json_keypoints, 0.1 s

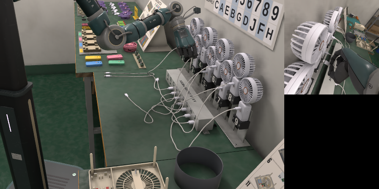R 260 -675 979, 14 -31 -94, -92 -39 -1, 0, tips 17 38 106, 21 52 108, 7 45 63, -10 43 56, -22 42 51. Base. Camera -937 -696 1470, 85 17 -51, 22 -97 4
{"arm": {"points": [242.9, -637.8, 1092.1, 269.3, -671.0, 979.4, 250.9, -678.7, 979.1], "thumb": [16.9, 38.1, 106.3], "index": [20.8, 51.8, 108.1], "middle": [6.7, 44.8, 62.7], "ring": [-10.1, 43.2, 55.5], "little": [-22.0, 42.1, 50.9]}, "base": [0.0, 0.0, 0.000]}

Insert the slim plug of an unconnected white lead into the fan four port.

{"arm": {"points": [245.3, -642.9, 1091.0, 271.7, -676.1, 978.3, 253.3, -683.9, 978.0], "thumb": [18.7, 45.0, 103.3], "index": [21.0, 45.0, 104.0], "middle": [6.7, 44.8, 63.3], "ring": [-10.2, 43.5, 55.2], "little": [-21.6, 42.1, 51.0]}}
